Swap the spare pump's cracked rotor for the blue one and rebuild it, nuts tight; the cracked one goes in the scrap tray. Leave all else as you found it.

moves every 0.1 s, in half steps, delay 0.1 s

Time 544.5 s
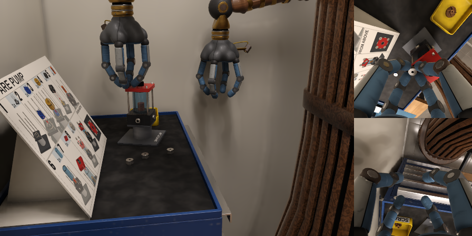C518 R533572542500600500458500409062t500460679i541500679m499541678r460500679e632470547 L460551490500600500510500599017t500518679i519500679m500481679r481500679e522477405

Lt500498499i498500499m500503499r501500500
L502500499500530500500t500494497i493500497m500508496r506500497e484490491
L502498499500572500500t500490496i488500494m500513494r510500494
L501498496500598500500t500493496i490501495m500512494r509499495e464474478
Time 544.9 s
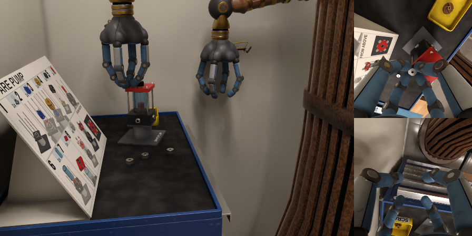C518 R533572542500600500458500409062t500460679i541500679m499541678r460500679e632470547 L460551490500600500527500596016t500517679i518500679m500481679r482501679e521477405

L501498498500606500500t500493496i490501495m501512494r510499495
L501498498500606500500t500492495i489501494m502513493r511498494e460468479
L502498499500606500500
L501498498501606498500t500492496e457464482
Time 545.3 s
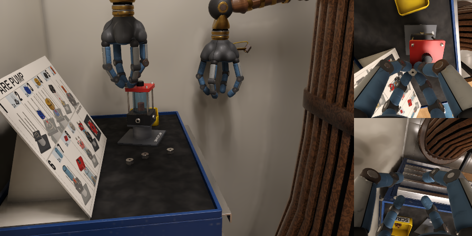C518 R533572542500600500458500409062t500460679i541500679m499541678r460500679e632470547 L460551490499600499588501548015t500516679i517500678m499482679r483501679e513471400

L501498498501606498500i490501495
L501498498501606498500e458460487
L502498499501606498500
L502498499502606499500e461458492
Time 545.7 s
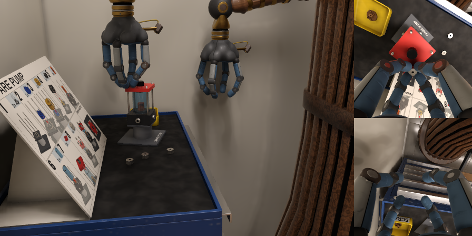C518 R533572542500600500458500409062t500460679i541500679m499541678r460500679e632470547 L460551489500600499595500469015t500517679i517500679m500482679r483501679e504463397

L502498499502606501500
L502498501500604500500e463456498
L502498501500604500500
L502498501500604500500i492505496m504511494r511495494
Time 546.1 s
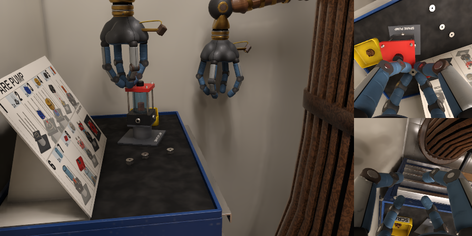C518 R533572542500600500458500409062t500460679i541500679m499541678r460500679e632470547 L460551489500600500544500410014t500517679i516498678m499483679r483502678e496454395

L502498499500602500500e467458506
L502498499500600500500
L502498499500602500500
L502498499500602500500i490503494r510496494e475462510
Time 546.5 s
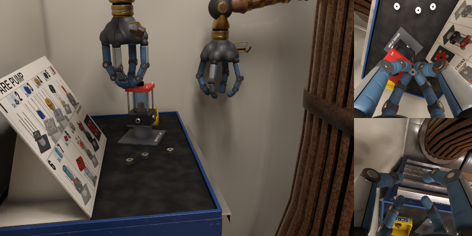C518 R533572542500600500458500409062t500460679i541500679m499541678r460500679e632470547 L460551489500600500468500405014t500516679i517500679m501483679r483501678e489445396

L504498499500600500500
L504498499500600500500
L502498499500598500500e480466513
L502498499500598500500t500494497i493504497m504506497r506498497
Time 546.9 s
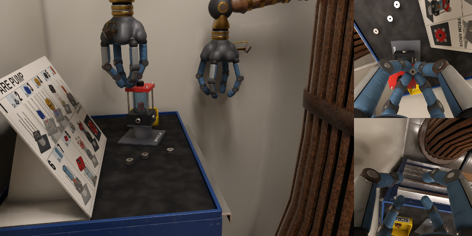C518 R533572542500600500458500409062t500460679i541500679m499541678r460500679e632470547 L460551490500600500411500454013t500517679i517500678m500484678r484500678e484438397

L502498499500598500500t500493496i492503496m502508496r507499496
L502498499500598500500t500492496i490503495m501509495r508500496e484470514
L503498497500596500500t500491495i489502494m501511494r509500495
L503498497500596500500i489501494
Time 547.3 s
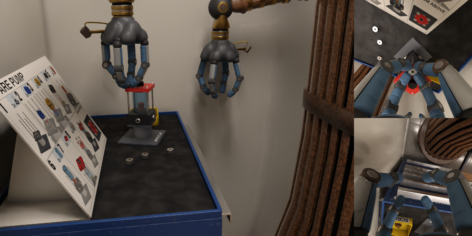C518 R533572542500600500458500409062t500460679i541500679m499541678r460500679e632470547 L460551490500600500404500526014t500516679i517501679m501483679r484499678e481431400

L502498499500598500500e490476516
L502498499500598500500t500492496i490501495
L502498499500592500500e490474514
L503498497500560500500i492503496m502509496r506499497
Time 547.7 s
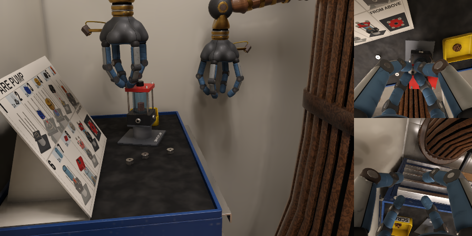C518 R533572542500600500458500409062t500460679i541500679m499541678r460500679e632470547 L460551490500600500446500584014t500516679i517500678m500483679r484501677e478425403

Lt500494497i493503496m503507496r504498498
hold
hold
hold
hold
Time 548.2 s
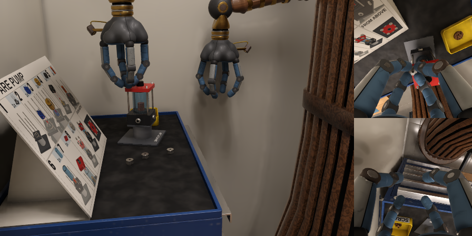C518 R533572542500600500458500409062t500460679i541500679m499541678r460500679e632470547 L460551490500600500462500592014t500516679i517501678m500483679r484500678e477423404

L503498497
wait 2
Lt500496498i496501498m501504498r503500499
L503492497t500499500i499500500m500501500r501500500
L503466495t500501500i501500500m500499500r499500500
L505444489500496500500
L507454465500480500500t500503500i502500500m500497500r497500500e492472459
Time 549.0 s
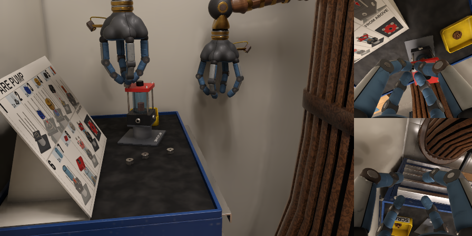C518 R533572542500600500458500409062t500460679i541500679m499541678r460500679e632470547 L460546489500600500461500592015t500517679i518501679m501483678r483500678e477422403

L509478442500464500500t500508500i507499500m500493500r492500501e499486444
L510490432500456500500r493500501e506496433
L511496426500450500500e511502428
L514516410500432500500m499498501e523518415
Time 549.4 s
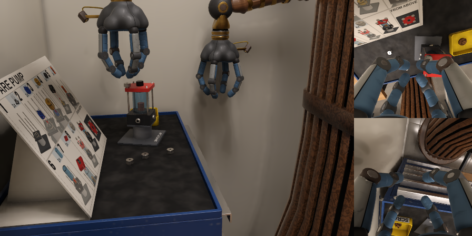C518 R533572542500600500458500409062t500460679i541500679m499541678r460500679e632470547 L462541477500600500438500578028t500524679i523500678m501477678r477500678e476417391

L516540395501410498500e539542403
L515578405501400498500e552574423
L512614431500398500500e561600458
L511630451500404500500
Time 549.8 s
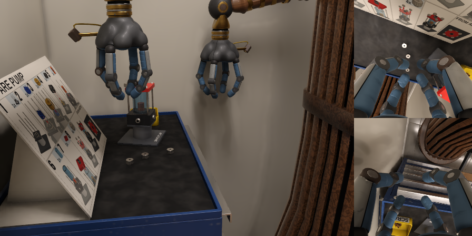C518 R533572542500600500458500409062t500460679i541500679m499541678r460500679e632470547 L464554457500600501402500521030t500525679i525500678m500475679r476500679e484426372

L508624463498414501500
L507602475498438501500
L504576486499466502500
L502558494499484502500
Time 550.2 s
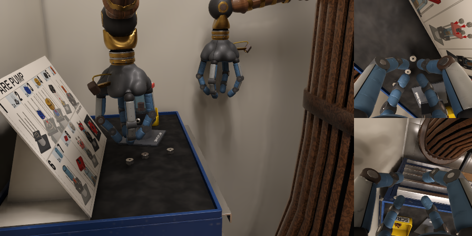C518 R533572542500600500458500409062t500459679i541500679m499541678r460500679e632470547 L465579449501600500406501466030t500525679i525500678m500476679r476500679e497448370

L502548499
L502530499
hold
hold
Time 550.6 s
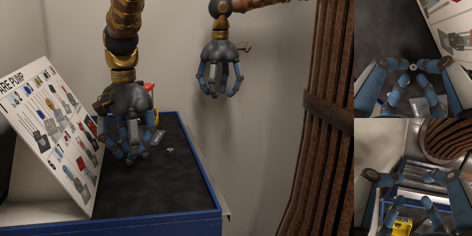C518 R533572542500600500458500409062t500460679i541500679m499541678r460500679e632470547 L465588449501600500408501462030t500525679i525500678m500476679r476500679e501454374

hold
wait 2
L499498502
hold
hold
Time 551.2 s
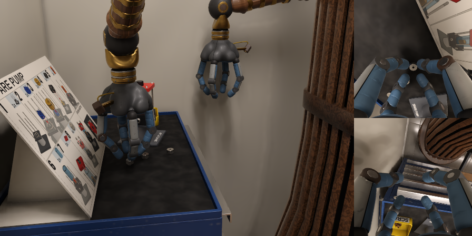C518 R533572542500600500458500409062t500460679i541500679m499541678r460500679e632470547 L465588449500600500407500462030t500525679i525500678m500476679r476500679e501454375

hold
L504510499
L506522500e502508515
L506524502e502508517
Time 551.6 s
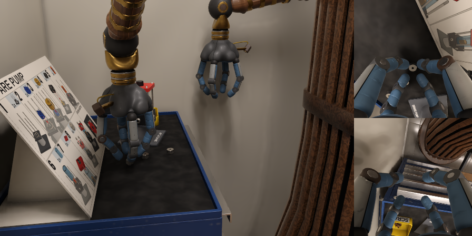C518 R533572542500600500458500409062t500460679i541500679m499541678r460500679e632470547 L465589449500600500407500462030t500525679i525500678m500476679r476500679e501455375

L502518499t500496499i498500500m500504499r503500500
L502510499500496500500t500494499i496500500m500506499r505500500
L502502499499494502500t500495500m500505500
Lt500496500i496500500m500505500r505500500
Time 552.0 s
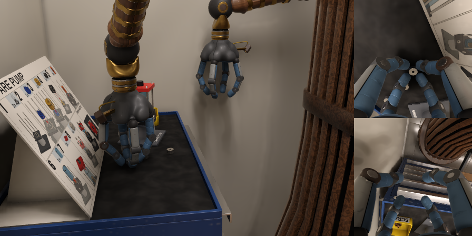C518 R533572542500600500458500409062t500460679i541500679m499541678r460500679e632470547 L465593449500600500408500460022t500521678i523500679m500479679r478500679e502456378

Lt500496500i495500500m500505500r505500500
Lt500495500m500505500r505500500
Lt500501500i495500500m500501500r506500500
L500494500t500499500i499500500m500502499r502500499
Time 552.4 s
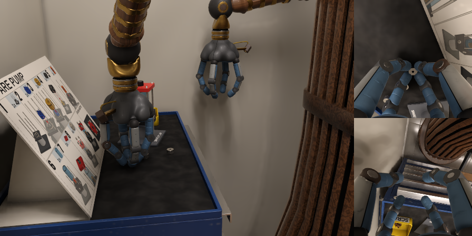C518 R533572542500600500458500409062t500460679i541500679m499541678r460500679e632470547 L465593449500600500408500460015t500518679i519500679m500483680r483500680e502456378

L500472500t500495497i494500497m500508496r507500496
L502444501500492500500t500490495i489500493m500513493r512500492
L505422503500460500500t500489494i485500491m500517491r516500491
L508414510502426499500
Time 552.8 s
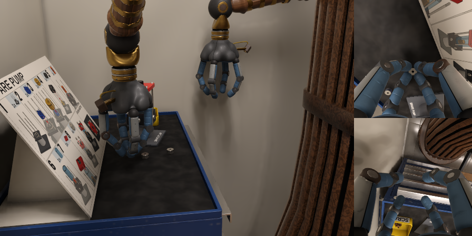C518 R533572542500600500458500409062t500460679i541500679m499541678r460500679e632470547 L465585450499600499411499454013t500517679i517500679m500484679r484500679e501454374

L507420514501408498500r514500492e521508468
L506430516500402500500m499515492e526518482
L506436516500400500500e534528488
L508438517501398498500e538536496
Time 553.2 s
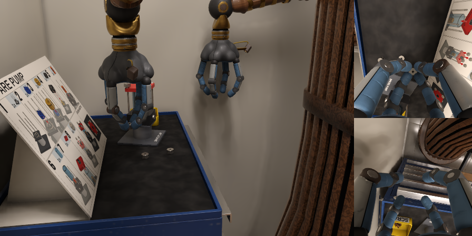C518 R533572542500600500458500409062t500460679i541500679m499541678r460500679e632470547 L466568453499600500461500408013t500517679i517500678m500484679r484500679e505455366

L507438519501396498500e540540505
L507436519498394499500e542542511
L507436519498394499500e542544520
L508442523500394500500e544546530
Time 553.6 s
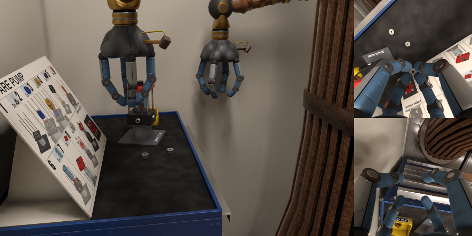C518 R533572542500600500458500409062t500460679i541500679m499541678r460500679e632470547 L467552458500600500547500412013t500517679i517500678m500484679r484500679e517466367

L509450527500392500500e542548542
L513460537500392500500e543550557
L515468545500392500500e542548567
L517478552498392499500e537542576
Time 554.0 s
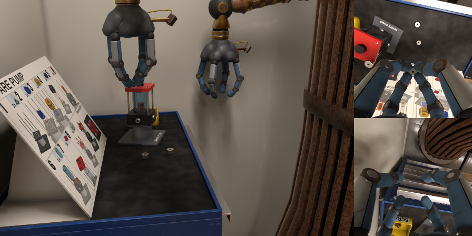C518 R533572542500600500458500409062t500460679i541500679m499541678r460500679e632470547 L468543464500600501593500464013t500517679i517500678m500484679r484500679e524474374

L516488556498396499500e533536577
L518496557499402502500e528528572
L518498557499408502500e522520564
L517500554499412502500e517514559
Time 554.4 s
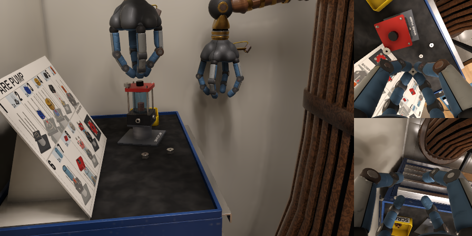C518 R533572542500600500458500409062t500460679i541500679m499541678r460500679e632470547 L472541476501600500592500539013t500517679i517500678m500484679r484500679e531482390

L515500552499416502500e513512553
L516498550501416502500e510508548
L516500550501416502500e507504543
L515500552501416502500e503500542
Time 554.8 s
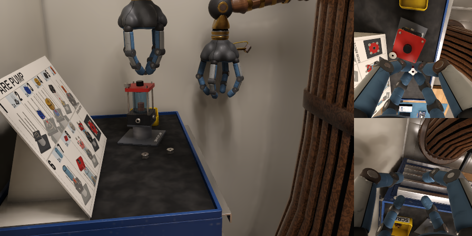C518 R533572542500600500458500409062t500460679i541500679m499541678r460500679e632470547 L474541488500600499549500587013t500517679i517500678m500484679r484500679e534484403

L515498552501418502500
L515504545502426501500
L511510536502438501500
L509508521501460502500
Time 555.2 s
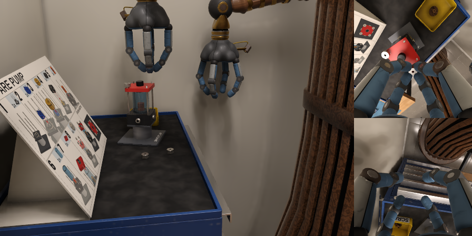C518 R533572542500600500458500409062t500460679i541500679m499541678r460500679e632470547 L477542499501600500492500600013t500517679i517500678m500484679r484500679e534484412

L506504508499482502500
hold
L502498499502500501500
hold
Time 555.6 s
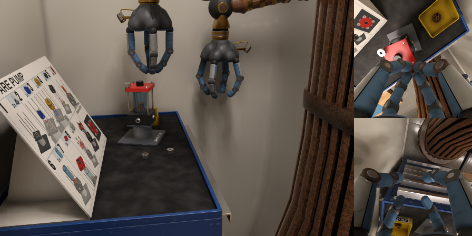C518 R533572542500600500458500409062t500460679i541500679m499541678r460500679e632470547 L477543501500600500479500598013t500517679i517500678m500484679r484500679e535484415

hold
hold
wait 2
L503500495
hold
